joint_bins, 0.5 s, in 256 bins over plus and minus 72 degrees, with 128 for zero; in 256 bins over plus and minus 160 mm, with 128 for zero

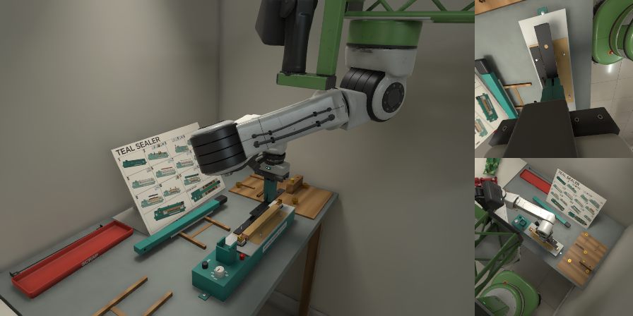R joints -60 77 111 136 -65 -85 12, 577 -34 139, 3 0 -100, -100 2 -3, 3. Torso joints 481. Base. Camera 208 762 617, 49 -79 -37, -84 -54 3

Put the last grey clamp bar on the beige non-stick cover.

116 126 143 129 139 135 133 0 128 128 128 128
